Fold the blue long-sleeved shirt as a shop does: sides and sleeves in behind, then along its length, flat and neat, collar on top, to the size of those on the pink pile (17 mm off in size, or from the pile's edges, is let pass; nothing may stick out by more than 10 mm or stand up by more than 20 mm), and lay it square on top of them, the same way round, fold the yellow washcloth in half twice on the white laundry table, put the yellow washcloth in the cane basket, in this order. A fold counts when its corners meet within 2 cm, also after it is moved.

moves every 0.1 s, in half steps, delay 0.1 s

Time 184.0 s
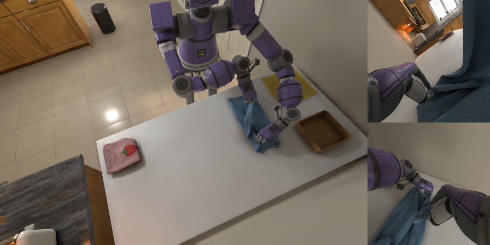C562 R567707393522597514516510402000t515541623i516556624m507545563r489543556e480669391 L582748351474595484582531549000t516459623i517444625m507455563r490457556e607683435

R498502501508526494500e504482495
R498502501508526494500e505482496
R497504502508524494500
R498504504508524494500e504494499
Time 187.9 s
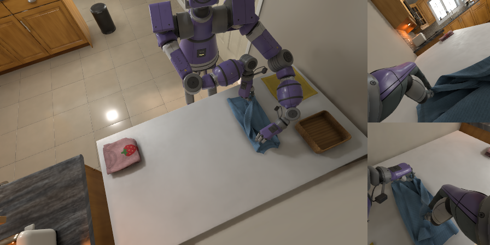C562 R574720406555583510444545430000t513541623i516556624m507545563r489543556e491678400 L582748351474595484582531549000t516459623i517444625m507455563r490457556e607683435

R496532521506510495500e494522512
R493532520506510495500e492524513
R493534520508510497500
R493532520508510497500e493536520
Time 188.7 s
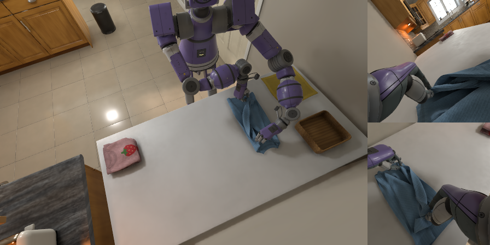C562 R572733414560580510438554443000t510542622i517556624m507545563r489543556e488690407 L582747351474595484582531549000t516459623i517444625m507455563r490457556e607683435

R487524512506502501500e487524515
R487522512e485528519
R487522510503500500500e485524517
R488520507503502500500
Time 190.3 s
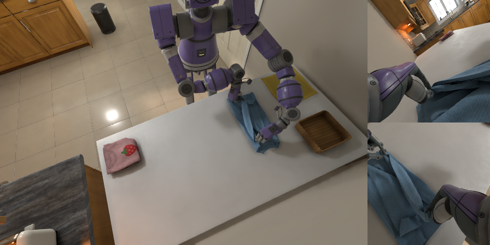C562 R566743418559580513436556448000t504553617i520537617m506546563r489543556e482698412 L582748351474595484582531549000t516459623i517444625m507455563r490457556e607683435

hold
hold
hold
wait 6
R507498500497494502500e506502505
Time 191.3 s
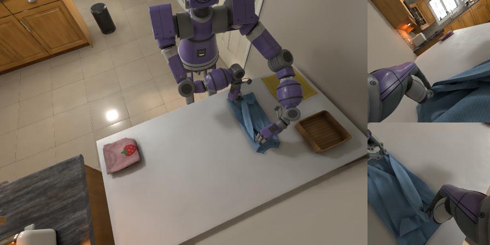C562 R566743418559580513436556448000t504553617i520537617m506546563r489543556e482698412 L582748351474595484582531549000t516459623i517444625m507455563r490457556e607683435

R512494499492486503500e511504512
R513492500490482503500e512500506
R513492500490482503500
R513492500491482504500
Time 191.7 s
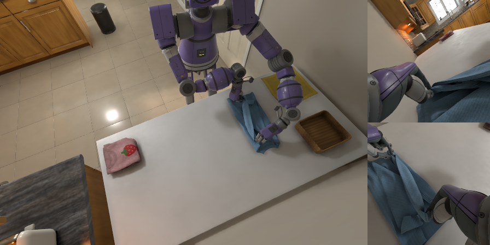C562 R568742418556582515442551437000t504553617i520537617m506546563r489543556e485698413 L581748351474595484582531549000t516459623i517444625m507455563r490457556e607683435

R513492500491482504500t514520490
R513492500490482503500e513494500
R514492502490482503500e512502509
R514492502491482504500e512498506
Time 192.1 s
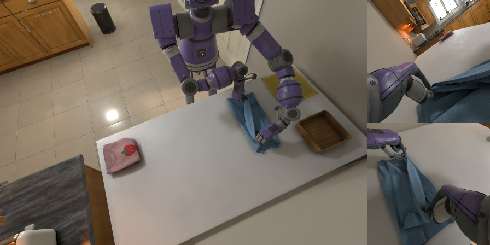C562 R571740418551584516449545427000t504553617i520537617m506546563r489543556e488696413 L582748351474595484582531549000t516459623i517444625m507455563r490457556e607683435

R513492500491482504500
R514492499490480503500
R513494500490480503500e508496501
R513494500490480503500e509502508
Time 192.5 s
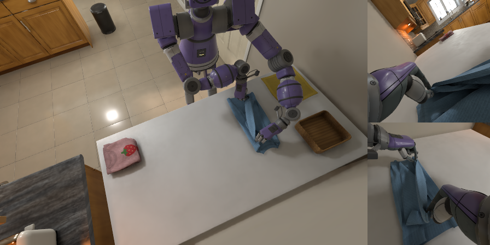C562 R574739419546587516461537416000t504554617i520537617m506546563r489543556e490694413 L582748351474595484582531549000t516459623i517444625m507455563r490457556e607683435

R513494500490480503500e509500506
R514494499488480504500e509500506
R514494499488480504500e509502508
R513496500490480503500e508500507
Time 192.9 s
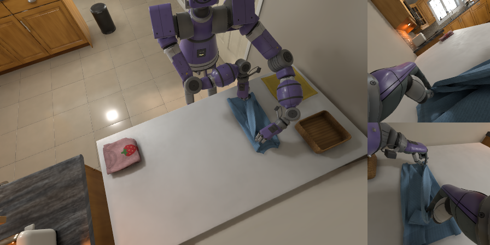C562 R576737418541590516472529409000t504554617i520537617m506546563r489543556e492695414 L581748351474595484582531549000t516459623i517444625m507455563r490457556e607683435

R511498502490480503500e505502506
R511498502490480503500e503506510
R511498502488480501500e501510512
R513498500488480501500e500510513
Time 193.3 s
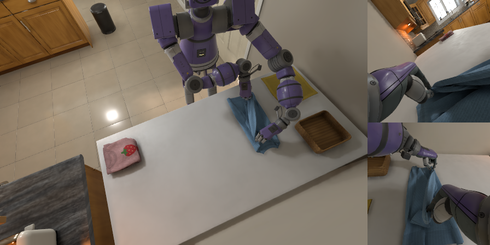C562 R579737418537592514485521403000t504554617i520537617m506546563r489543556e492696416 L582748351474595484582531549000t516459623i517444625m507455563r490457556e607683435

R511498502488480501500e500512513
R511496502488480501500e498510511
R511498502487478502500e498504504
R511498502487478502500e498504504
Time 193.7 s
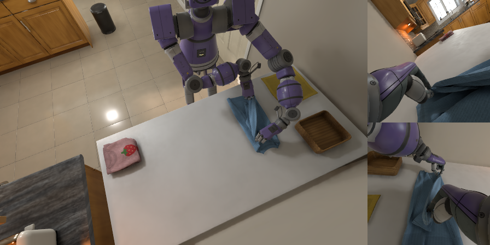C562 R581736418533594511501512401000t504554617i520537617m506546563r489543556e492697418 L582748351474595484582531549000t516460623i517444625m507455563r490457556e607683435

R510498500487480500500e496508508
R510500500488480501500e493512510
R510498500488480501500e496510511
R506500501493488500500e496508508
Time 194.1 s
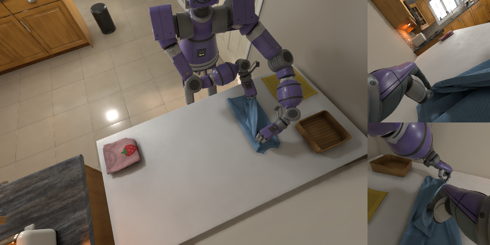C562 R584736418530595507518501402000t504555617i520537617m506546563r489543556e492699420 L582748351474595484582531549000t516460623i517444625m507455563r490457556e607683435

R503500500
hold
L500500500
hold
hold
R498500501
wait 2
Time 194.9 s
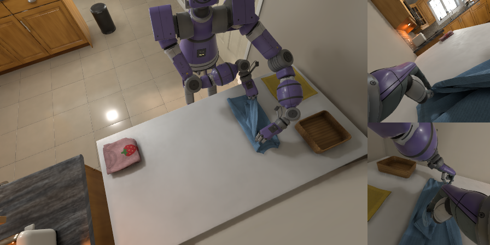C562 R584736418530595506520500402000t504555617i520537617m506546563r489543556e491700421 L582748352474595484582531549000t516460623i517444625m507455563r490457556e607683435

hold
R504498502496490501500
R508498501491480502500e498500497
R510498500488476501500e495506504
R510498500487478502500e497504502
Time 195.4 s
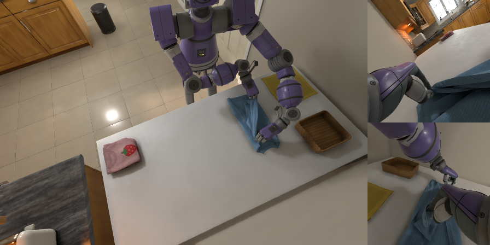C562 R585736419529596505529496404000t504555617i520537617m506546563r489543556e490700420 L582748352474595484582531549000t516460623i517444625m507455563r490457556e607683435

R511498502487480502500e497504502
R513500500488478501500e496506505
R513500500488478501500e496502501
R511500502488478501500
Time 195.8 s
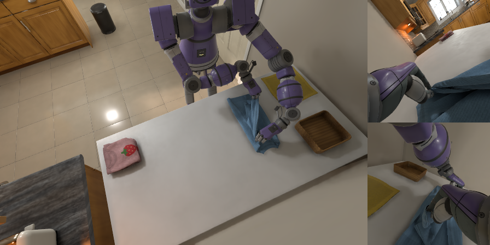C562 R588736418527596500546487412000t504555617i520537616m506546563r489543556e490701421 L582747352474595484582531549000t516460623i517444625m507455563r490457556e608683435

R511500502488480501500e498500497
R513500500488480501500e496506505
R514498499487480500500e497504502
R513498500486480498500e494504502
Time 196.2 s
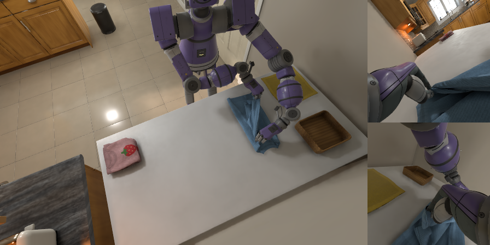C562 R590736418526596496558481421000t504555617i520536616m506546563r489543556e489701421 L582748352474595484582531549000t516460623i517444625m507455563r490457556e608683435

R513502500488480497500e490508507
R513502500486482495500e491506502
R513502500485482494500e492502493
R513502498486480495500e492504499
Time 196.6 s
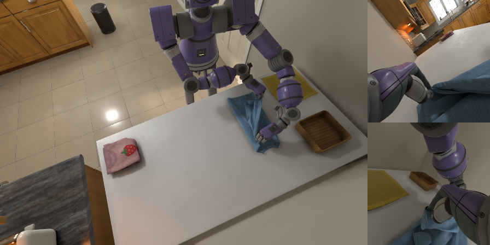C562 R593736418530595490568471432000t504555617i520536616m506546563r489543556e488702421 L582748352474595484582531549000t516460623i517444625m507455563r490457556e608683435

R513502498488482494500e490508507
R514504499488482494500e492504503
R514506499486482495500e496500495
R516504498486482495500e497502500
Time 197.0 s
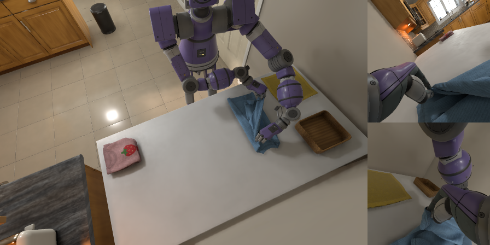C562 R597737417536592484576462448000t504555616i520536616m506546563r489543556e487703421 L582748352474595484582531549000t516460623i517444625m507455563r490457556e608683435

R518504497488482494500e498506507
R518504497488482494500e500500503
R519506498488482494500
R522506496488484494500
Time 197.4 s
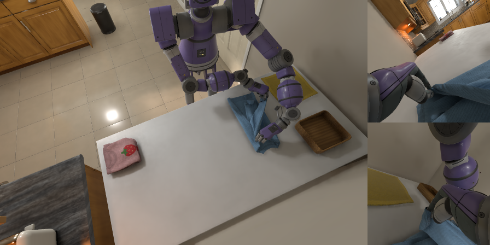C562 R600738416541589481580455460000t504555616i520536616m506546563r489543556e487703421 L582747352474595484582531549000t516460623i517444625m507455563r490457556e607682435

R524506495486484495500
R525506493486484495500i502490493
R532508489487486492500
R538512487487488490500
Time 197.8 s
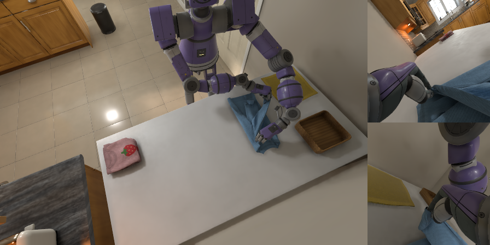C562 R607739414547585477582448476000t504555616i520536616m506546563r489543556e490701421 L582748352474595484582531549000t516460623i517445625m507455563r490457556e607682435

R543514484487488490500
R542514483487488492500
R526510491
hold
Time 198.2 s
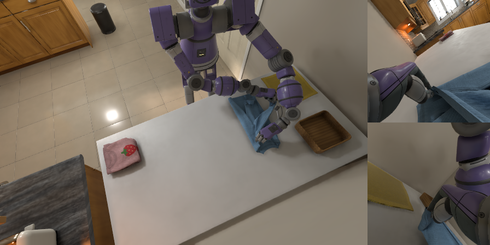C562 R615742410554580474580442487000t504555616i520536616m506546563r489543556e497700426 L582748352474595484582531549000t515460623i517445624m507455563r490457556e608682435

hold
hold
hold
hold
hold
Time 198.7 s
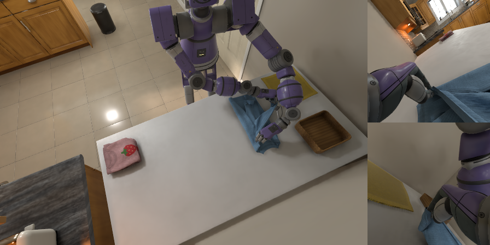C562 R615742410554580474580442487000t504555616i520536616m506546563r489543556e497700426 L582748352474595484582531549000t515460623i517445624m507455563r490457556e608682435

hold
R489498498504504502500
R478496497507508502500
R474494495510508503500
R475494497511510504500t514517491
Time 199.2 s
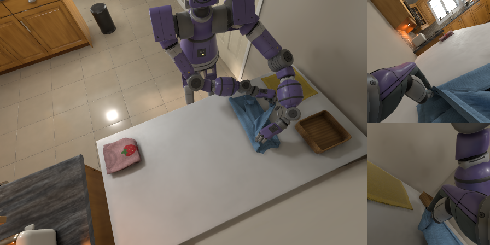C562 R611742410552582475580444481000t504555616i520536616m506546563r489543556e493701424 L582748352474595484582531549000t515460623i517445624m507455563r490457556e607682435

R477494500510512507500e485498481
R478496501510514507500e489498486
R481492502509514506500
R482492503509514506500
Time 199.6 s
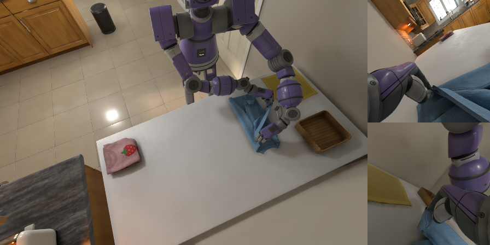C562 R606740410545586477580450468000t504556616i520536616m506546563r489543556e490701421 L582747351474595484582531549000t515460623i517445625m507455563r490457556e607682435

R482492506509514506500
R485490507509514506500
R485490507510516507500
R485490507510516507500
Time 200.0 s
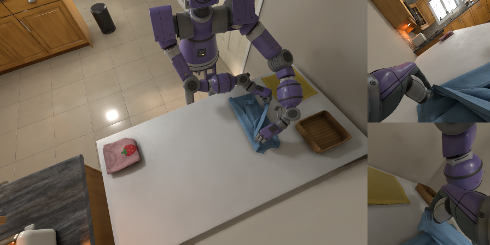C562 R602738411539589479578455457000t504556616i520536616m506546563r489543556e489702422 L582748351474595484582531549000t515460623i517445625m507455563r490457556e607683435

R485490507510516507500
R486492505510516507500
R486492505509516506500
R485494504509516506500
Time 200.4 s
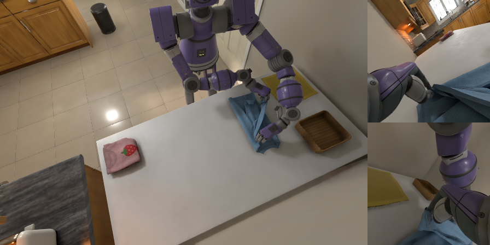C562 R599737413532593481574463444000t504556616i520536616m506546563r489543556e490703425 L582748351474595484582531549000t515460623i517445625m507455563r490457556e607683435

R485496504510518503500
R484498502510518500500
R484498502510518500500e497506510
R484498502510518500500e500504507
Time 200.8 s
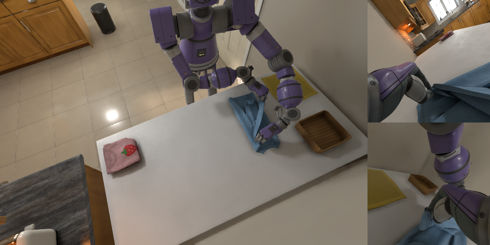C562 R595736413529594485566468432000t504556616i520536616m506546563r489543556e489705427 L582748352474595484582531549000t515460623i517445625m507455563r490457556e607683435

R485498504512518499500e501500502
R485498504512518499500e501496494
R484498502510520500500e502500499
R484498502510520500500
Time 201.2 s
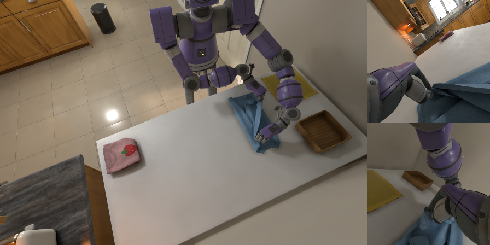C562 R591736414528595489554475420000t504555616i520536616m506546563r489543556e489705427 L582748352474595484582531549000t515460623i517445625m507455563r490457556e607683435

R487498502510518500500
R487498502510518500500e503498500
R487498500509518498500e503492490
R487498500509516498500e502496496
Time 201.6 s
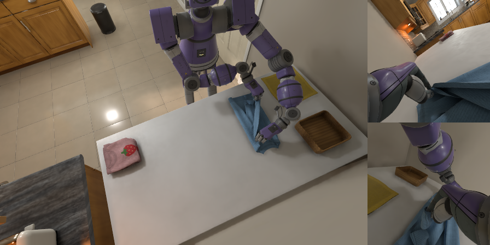C562 R589735415528596492544480412000t504555616i520536616m506546563r489543556e490705428 L582747351474595484582531549000t515460623i517445625m507455563r490457556e608683435

R488500501510516500500
R488500501510516500500
R488500501508516501500e505502506
R490500500507516500500e504498499
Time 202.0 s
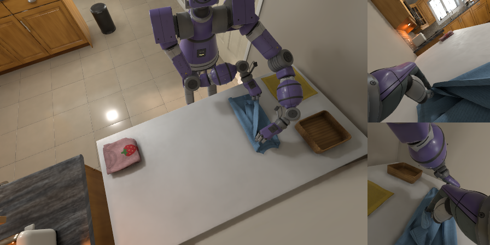C562 R586735415527596496531487406000t504555616i520536616m506546563r489543556e490706430 L582748352474595484582531549000t515460623i517445625m507455563r490457556e608683435

R490498500507516500500e505496496
R490498500507514500500e504494495
R492500499507514500500e504496495
R492500499509514498500
